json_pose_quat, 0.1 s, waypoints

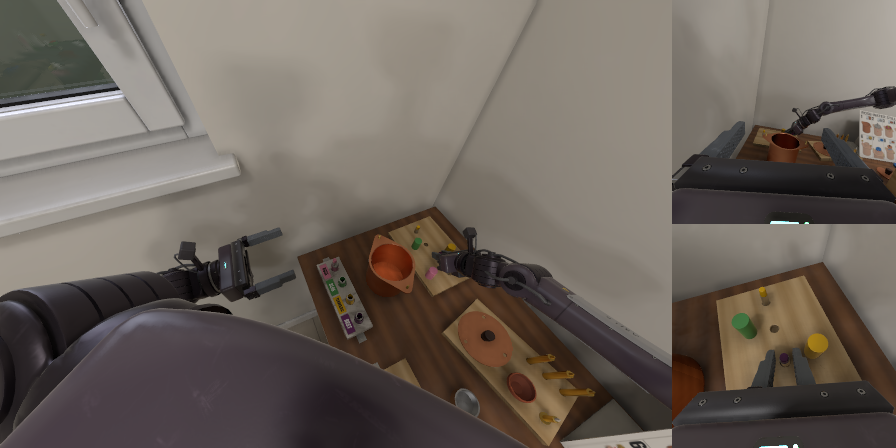R 599 -136 40, 54 36 -76, 56 -83 0, 24. L 291 230 285, 73 -69 4, -69 -72 11, 110. Base. Camera 121 30 697, 55 25 -80, 41 -91 0
{"right": {"position": [0.599, -0.136, 0.040], "rotation": [0.099, -0.898, -0.274, -0.331], "gripper": 0.024}, "left": {"position": [0.291, 0.230, 0.285], "rotation": [0.305, 0.657, -0.219, 0.654], "gripper": 0.110}, "base": [0.000, 0.000, 0.000]}

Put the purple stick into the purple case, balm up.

{"right": {"rotation": [0.102, -0.898, -0.272, -0.331], "gripper": 0.011}, "left": {"position": [0.291, 0.231, 0.285], "rotation": [0.302, 0.658, -0.220, 0.653]}}
